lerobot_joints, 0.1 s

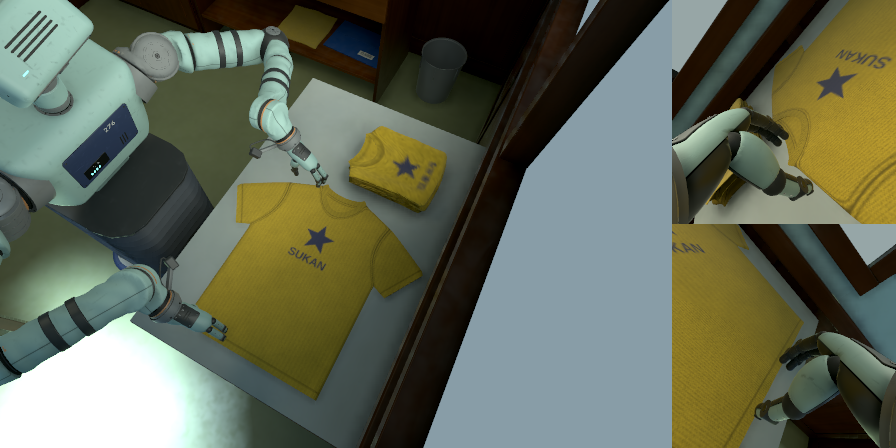R joints 92 79 -79 126 -150 79 -122, 536 -209 70, 0 0 -100, 100 0 0, 56, tips 13 5 105, 18 73 105, 3 73 105. L joints 58 68 -37 125 79 -101 94, 537 224 69, 0 0 -100, -100 0 0, 56, tips 13 -5 105, 18 -73 106, 4 -74 105. Torso joints 127. Base. Camera 846 -211 912, -19 38 -91, 88 47 1
{"right_j1.pos": 92.1, "right_j2.pos": 78.5, "right_j3.pos": -79.2, "right_j4.pos": 126.1, "right_j5.pos": -149.9, "right_j6.pos": 79.2, "right_j7.pos": -122.4, "right_grip.pos": 69, "right_thumb_x.pos": 12.7, "right_thumb_y.pos": 4.8, "right_thumb_z.pos": 104.7, "right_index_x.pos": 17.8, "right_index_y.pos": 73.3, "right_index_z.pos": 105.3, "right_middle_x.pos": 3.4, "right_middle_y.pos": 73.4, "right_middle_z.pos": 105.3, "left_j1.pos": 58.3, "left_j2.pos": 68.1, "left_j3.pos": -36.8, "left_j4.pos": 124.8, "left_j5.pos": 78.7, "left_j6.pos": -100.6, "left_j7.pos": 93.7, "left_grip.pos": 69, "left_thumb_x.pos": 12.7, "left_thumb_y.pos": -5.1, "left_thumb_z.pos": 104.6, "left_index_x.pos": 17.7, "left_index_y.pos": -73.2, "left_index_z.pos": 105.6, "left_middle_x.pos": 3.6, "left_middle_y.pos": -73.7, "left_middle_z.pos": 105.3, "t1.pos": 127.4, "forward.pos": 0.0, "left.pos": 0.0, "turn_left.pos": 0.0}

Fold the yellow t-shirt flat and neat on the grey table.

{"right_j1.pos": 88.6, "right_j2.pos": 77.0, "right_j3.pos": -80.4, "right_j4.pos": 124.9, "right_j5.pos": -154.0, "right_j6.pos": 76.9, "right_j7.pos": -119.9, "right_grip.pos": 69, "right_thumb_x.pos": 12.8, "right_thumb_y.pos": 4.5, "right_thumb_z.pos": 104.7, "right_index_x.pos": 17.7, "right_index_y.pos": 73.7, "right_index_z.pos": 105.7, "right_middle_x.pos": 3.5, "right_middle_y.pos": 73.5, "right_middle_z.pos": 105.3, "left_j1.pos": 55.8, "left_j2.pos": 65.5, "left_j3.pos": -38.4, "left_j4.pos": 123.4, "left_j5.pos": 73.0, "left_j6.pos": -98.2, "left_j7.pos": 92.8, "left_grip.pos": 70, "left_thumb_x.pos": 12.9, "left_thumb_y.pos": -4.7, "left_thumb_z.pos": 103.8, "left_index_x.pos": 17.7, "left_index_y.pos": -73.3, "left_index_z.pos": 105.6, "left_middle_x.pos": 3.5, "left_middle_y.pos": -73.9, "left_middle_z.pos": 105.3, "t1.pos": 127.4, "forward.pos": 0.0, "left.pos": 0.0, "turn_left.pos": 0.0}
